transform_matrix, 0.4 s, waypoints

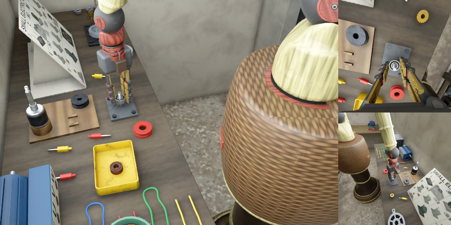R 509 -229 47, 1 0 -100, -81 -59 -1, 33. Camera 309 561 699, 4 -74 -67, -100 -4 -1
matrix: 0.592 -0.806 0.008 0.509 -0.806 -0.592 0.002 -0.229 0.003 -0.008 -1.000 0.047; gripper: 0.033

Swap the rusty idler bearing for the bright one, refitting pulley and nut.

matrix: 0.742 -0.670 0.007 0.508 -0.670 -0.742 0.004 -0.228 0.003 -0.008 -1.000 0.045; gripper: 0.055
